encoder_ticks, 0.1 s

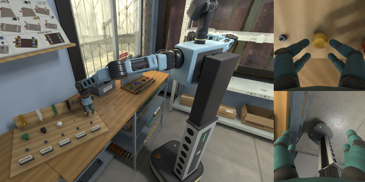R joints 124 84 -113 132 -80 96 1, 348 -300 271, 0 0 -100, -68 -73 0, 112, tips 19 -66 131, 19 66 131, -19 66 131, -19 -66 131. L joints 77 79 -113 54 -68 60 -27, 363 657 41, 0 -1 -100, 100 7 0, 41, tips 18 28 131, 19 -29 131, -19 -28 131, -19 28 131. Torso joints 826. Base. Camera -462 758 676, 73 -45 -52, -52 -85 0
3460,3004,762,3550,1137,3137,2059,112,19,-66,131,19,66,131,-19,66,131,-19,-66,131,2924,2945,758,2659,1269,2733,1745,41,18,28,131,19,-29,131,-19,-28,131,-19,28,131,826,0,0,2048

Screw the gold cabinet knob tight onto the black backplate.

3461,3005,762,3550,1137,3138,2059,112,19,-66,131,19,66,131,-19,66,131,-19,-66,131,2913,2940,755,2656,1274,2718,1743,41,18,29,131,19,-28,131,-19,-28,131,-19,28,131,826,0,0,2048
